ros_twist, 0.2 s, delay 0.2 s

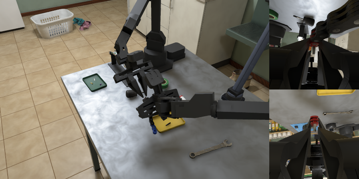R 362 -132 1003, -1 77 -63, -100 5 7, 12. L 360 -113 983, -8 -84 -54, 100 -4 -9, 13. Camera 711 381 1538, -40 -66 -64, -85 53 -2

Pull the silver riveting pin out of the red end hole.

right_twist: {linear: {x: -0.002, y: 0.012, z: -0.009}, angular: {x: 0.00, y: 0.01, z: -0.01}}
right_gripper: {position: 0.007}
left_twist: {linear: {x: 0.000, y: 0.000, z: 0.000}, angular: {x: 0.00, y: 0.00, z: 0.00}}
left_gripper: {position: 0.008}
